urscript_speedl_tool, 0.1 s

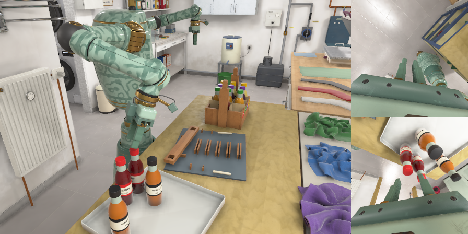R -136 382 663, -35 93 -14, 37 0 -93, 47. L 133 280 1844, 0 100 0, 9 0 -100, 16. Base. Camera 1440, -1 42 91, 100 2 0

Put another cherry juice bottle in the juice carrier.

speedl(in_tool([0.040, -0.002, 0.077, 0.00, 0.00, 0.00]), a=5) # right
rq_move(145) # right
speedl(in_tool([0.000, 0.000, 0.000, 0.00, 0.00, 0.00]), a=5) # left
rq_move(217) # left
set_base([0.000, 0.000, 0.00])
